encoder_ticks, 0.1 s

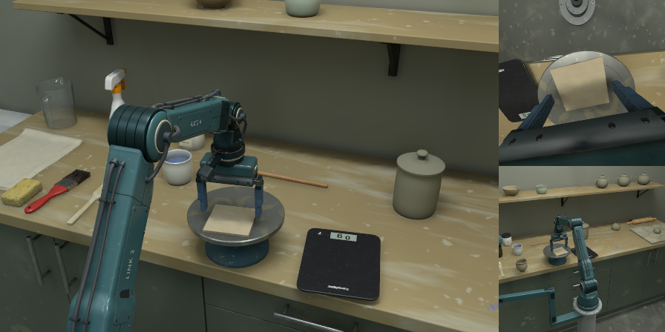R joints -1 29 84 0 66 -7, 504 8 137, 0 0 -100, -14 99 0, 110. Camera -363 -394 784, 80 33 -49, 37 -93 -2
2036,2382,3009,2053,2799,1964,110

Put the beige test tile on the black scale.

2036,2384,3011,2051,2795,1962,110
